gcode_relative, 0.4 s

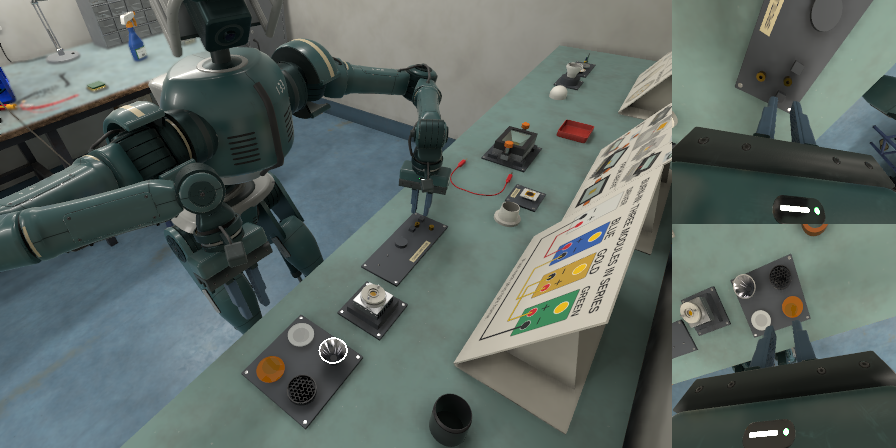R 353 -271 158, 33 -4 -94, -13 -99 -1, 24. L 389 233 40, 0 1 -100, -96 -28 0, 19. Base. Camera 714 -489 671, -48 58 -66, 79 62 -3

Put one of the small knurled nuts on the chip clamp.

T2 G91 G1 X8.9 Y-23.1 Z-11.3
